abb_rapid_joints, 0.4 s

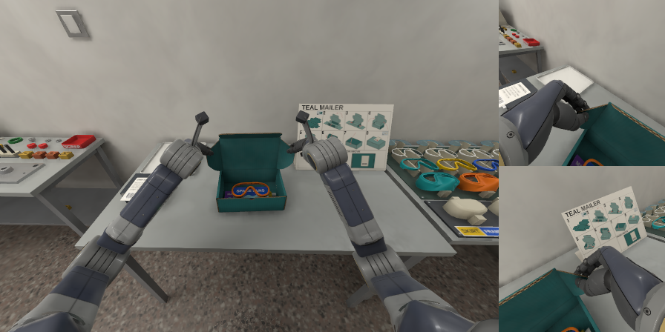R joints 26 52 -39 100 9 -84 90, 640 -173 192, 60 47 -65, 63 -77 3, 0, tips 15 39 124, 24 51 125, 5 53 125, -10 43 56, -22 42 51. L joints 24 60 -52 99 9 -88 106, 636 118 193, 61 -46 -64, -61 -79 -2, 0, tips 14 -38 124, 23 -50 125, 5 -51 125, -10 -43 56, -22 -42 51. Torso joints 416. Base. Head -2 38. Camera 119 -4 539, 78 -3 -62, -4 -100 0
T_ROB_R: MoveAbsJ [25.7,52.1,-39.4,100.0,8.9,-84.1,90.4], vmax, fine, tool0;
T_ROB_R: g_MoveTo 0.0;
T_ROB_R: Set_thumb [14.5,39.4,123.5];
T_ROB_R: Set_index [24.0,51.1,125.4];
T_ROB_R: Set_middle [4.7,52.7,125.2];
T_ROB_R: Set_ring [-10.0,43.0,55.6];
T_ROB_R: Set_little [-22.0,42.1,50.8];
T_ROB_L: MoveAbsJ [23.8,59.5,-51.7,98.9,9.2,-87.9,106.2], vmax, fine, tool0;
T_ROB_L: g_MoveTo 0.0;
T_ROB_L: Set_thumb [14.4,-38.3,123.6];
T_ROB_L: Set_index [23.0,-50.3,125.4];
T_ROB_L: Set_middle [4.6,-51.4,124.8];
T_ROB_L: Set_ring [-10.1,-43.1,55.9];
T_ROB_L: Set_little [-21.9,-41.8,50.8];
Set_torso [415.8];
Set_base [0.0,0.0,0.0];
Set_head [-2.3,38.5];

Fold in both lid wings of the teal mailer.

T_ROB_R: MoveAbsJ [17.0,54.0,-42.6,99.6,-3.5,-95.2,104.1], vmax, fine, tool0;
T_ROB_R: Set_thumb [19.9,57.7,116.4];
T_ROB_R: Set_index [20.8,40.5,120.5];
T_ROB_R: Set_middle [5.7,42.7,119.7];
T_ROB_R: Set_ring [-10.1,43.2,55.2];
T_ROB_R: Set_little [-21.6,42.1,50.8];
T_ROB_L: MoveAbsJ [13.5,61.8,-53.5,96.0,-0.4,-100.1,118.2], vmax, fine, tool0;
T_ROB_L: Set_thumb [16.6,-56.9,115.8];
T_ROB_L: Set_index [20.4,-39.7,121.1];
T_ROB_L: Set_middle [5.5,-43.0,120.3];
T_ROB_L: Set_ring [-10.2,-43.4,55.7];
T_ROB_L: Set_little [-21.5,-41.8,50.7];
Set_base [0.3,0.2,0.0];
